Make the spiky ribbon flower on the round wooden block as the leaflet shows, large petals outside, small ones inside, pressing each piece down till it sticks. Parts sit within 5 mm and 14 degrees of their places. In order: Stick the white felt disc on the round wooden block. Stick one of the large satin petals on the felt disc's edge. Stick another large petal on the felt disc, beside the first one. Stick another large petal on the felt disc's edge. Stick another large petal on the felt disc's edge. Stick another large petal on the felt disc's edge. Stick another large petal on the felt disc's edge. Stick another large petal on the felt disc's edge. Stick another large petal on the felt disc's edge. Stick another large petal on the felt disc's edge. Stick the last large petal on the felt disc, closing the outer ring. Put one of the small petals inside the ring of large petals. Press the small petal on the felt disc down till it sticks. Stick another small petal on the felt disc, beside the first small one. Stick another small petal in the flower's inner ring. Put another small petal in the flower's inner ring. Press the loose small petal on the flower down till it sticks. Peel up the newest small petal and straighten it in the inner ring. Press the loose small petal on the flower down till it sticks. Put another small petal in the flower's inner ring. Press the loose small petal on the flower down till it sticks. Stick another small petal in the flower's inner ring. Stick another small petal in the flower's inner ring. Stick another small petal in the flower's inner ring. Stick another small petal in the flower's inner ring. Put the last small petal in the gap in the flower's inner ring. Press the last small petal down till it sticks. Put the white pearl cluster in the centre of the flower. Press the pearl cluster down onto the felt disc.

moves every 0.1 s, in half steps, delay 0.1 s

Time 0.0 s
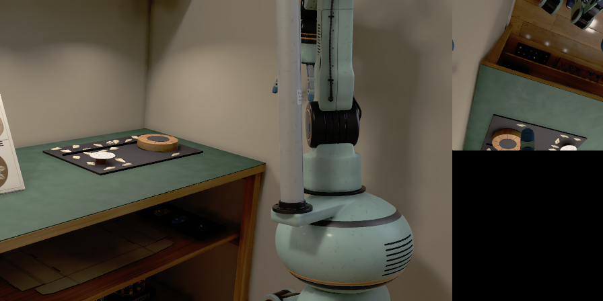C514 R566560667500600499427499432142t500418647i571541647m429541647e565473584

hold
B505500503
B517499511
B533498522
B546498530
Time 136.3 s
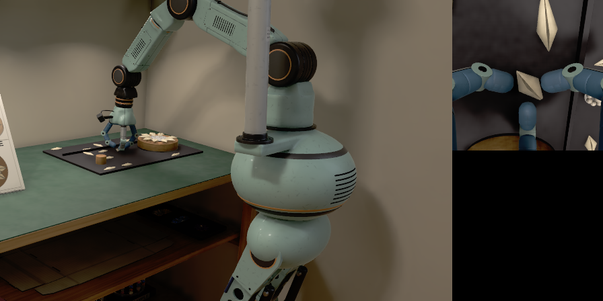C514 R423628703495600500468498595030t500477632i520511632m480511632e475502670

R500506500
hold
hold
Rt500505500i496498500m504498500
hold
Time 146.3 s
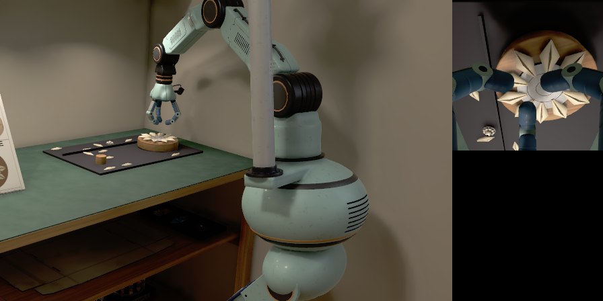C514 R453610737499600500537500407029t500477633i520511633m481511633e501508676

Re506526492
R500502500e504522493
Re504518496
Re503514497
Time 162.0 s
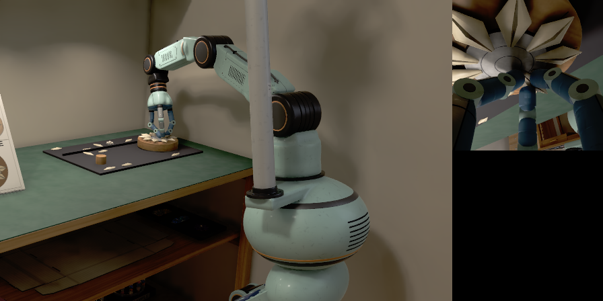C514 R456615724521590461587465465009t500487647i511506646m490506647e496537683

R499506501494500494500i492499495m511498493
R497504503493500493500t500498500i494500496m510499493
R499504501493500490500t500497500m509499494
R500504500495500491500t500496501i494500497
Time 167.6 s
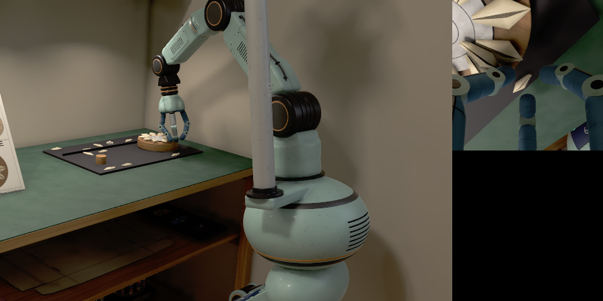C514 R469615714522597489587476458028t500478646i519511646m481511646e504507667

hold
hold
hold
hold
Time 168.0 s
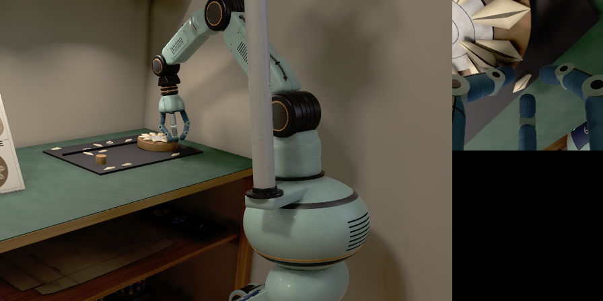C514 R469615714522597489587476458028t500478646i519511646m481511646e504507667

hold
R499500501
hold
hold
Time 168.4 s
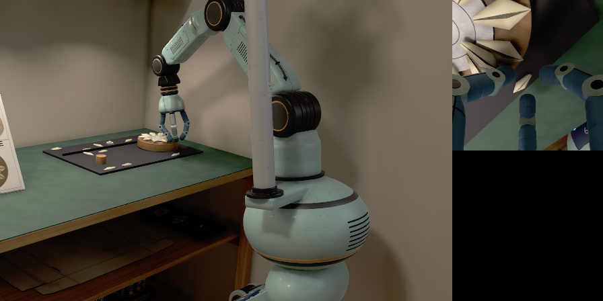C514 R469615715522597489587476458028t500478646i519511646m481511646e504507667

hold
R501498499
R503494497
R503482497
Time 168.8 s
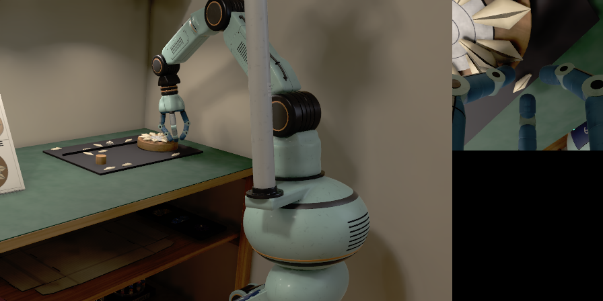C514 R469615714522597489587476458028t500478646i519511646m481511646e504507667

R501472499t500493500i506504500m494504500
R500470500i507504500m493504500
R496470504499500499500t500494500
R483470514495502489500
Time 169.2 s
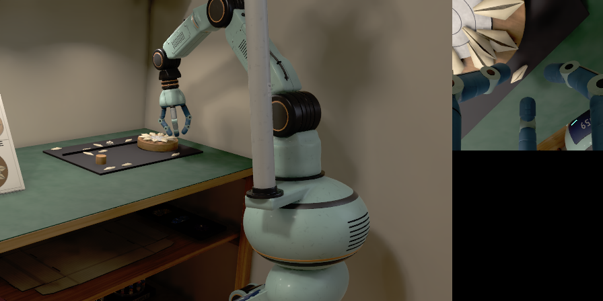C514 R469609714522597489587476458040t500472646i524514646m476514646e505504665

R470474523488504478500
R460496530484504471500
R458518531484504468500
R470524523488504473500
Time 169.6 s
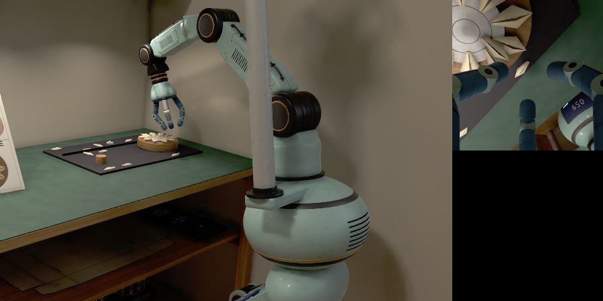C514 R462606720539589479580455459044t500470646i526515646m474515646e495523674

R484518512492504480500
R494508503
R499504501
hold
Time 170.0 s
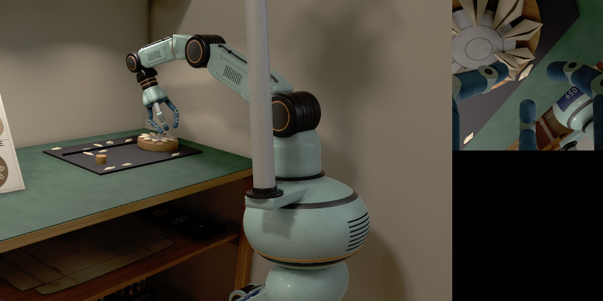C514 R460608722547585475575447460044t500470646i526515646m474515646e490536678

hold
R501510504
R503520509500498500500
R501520507
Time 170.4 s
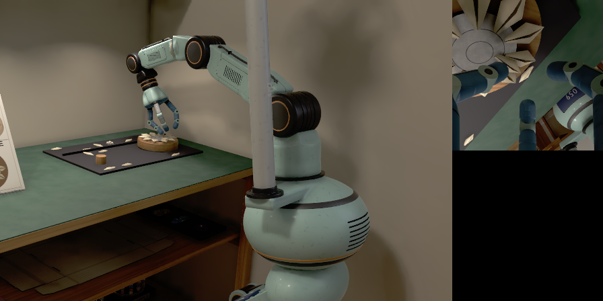C514 R460610723547585475575447460044t500470646i526515646m474515646e490538678

R500516503
R499512501
R499512501
hold
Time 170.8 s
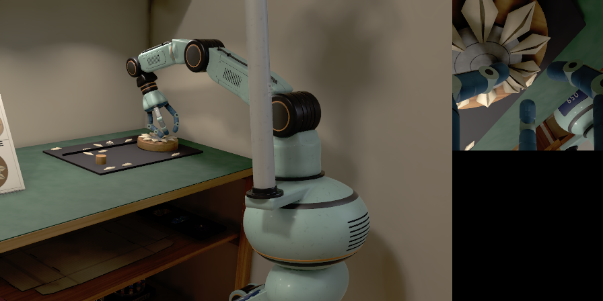C514 R459612723547585476575447460043t500472645i526515646m474515646e490539679

Rt500497502
Rt500495502
hold
R503504500t500494502
R503494500t500493503
R501482499t500493503
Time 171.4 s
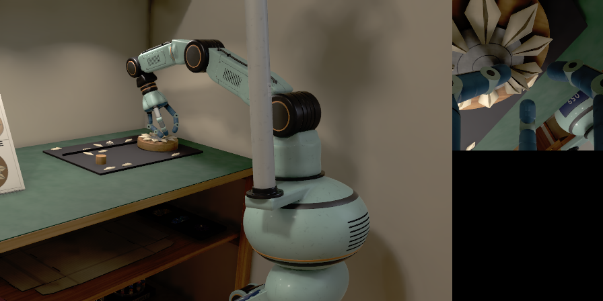C514 R459613723546585476575448460043t500472646i526515646m474515646e490539679

R497474497t500498501
R493470496t500502499
R490472493
R490476493t500503499
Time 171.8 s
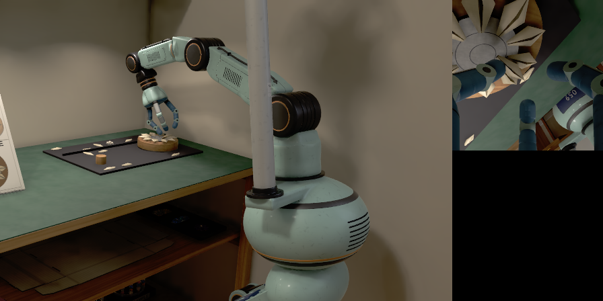C514 R459608723547585476575447460046t500467648i526515646m474515646e490538678

R494486494
hold
hold
R500500500
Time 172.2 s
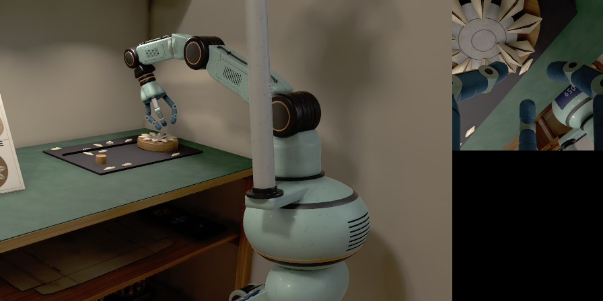C514 R458604722547585475575447460044t500470647i526515646m474515646e490537677

R499500499t500506500i496498500m505497500
R490500493501498507500t500512500i490495500m510494500
R478502485502494517500t500511500i490495500m510494500
R457500469504492527500t500506500i495497500m504498500
R436502453506490533500t500503500i496497500m504498500
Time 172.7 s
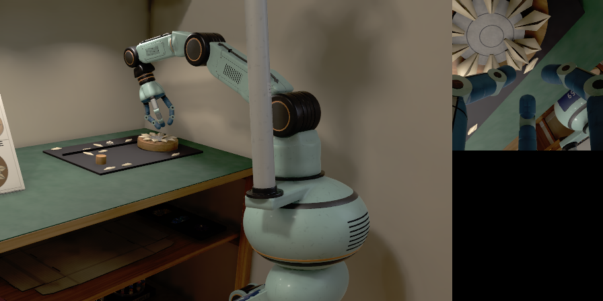C514 R454605719540589478580454462024t500481647i518511646m483510647e490529674

R417502441509488536500t500506497i494496497m507496497
R403504432510486540500t500501500i498499500m502499500
R400506430510486540500
R400506430512486538500
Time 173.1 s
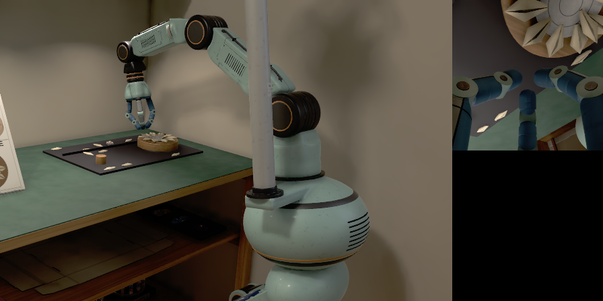C514 R435606706517598487593480468015t500485646i514508645m487508646e490517663

R399506428513486540500
R399506428513484540500
R408504435515486539500
R418504443515486536500
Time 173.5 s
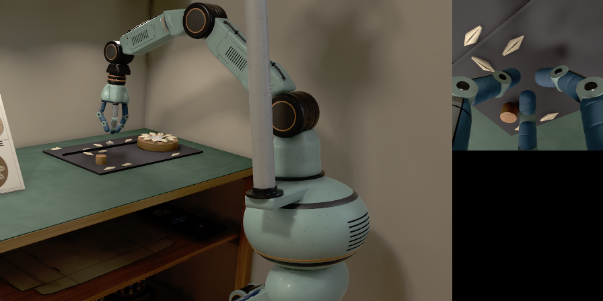C514 R415608693493600495597506477018t500483647i515509646m486509646e489512656

R444502459512488530500
R468502475511492523500
R486500491507496513500
hold
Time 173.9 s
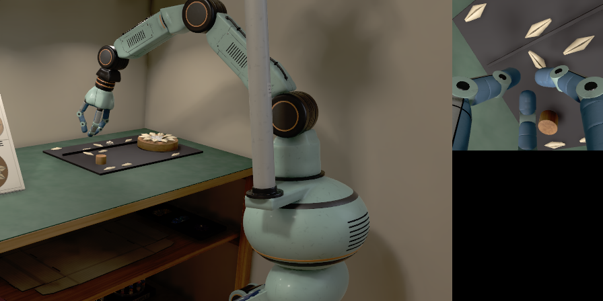C514 R401608683471596504595530488018t500483647i515509646m485509647e489508649

R499502501
hold
hold
hold
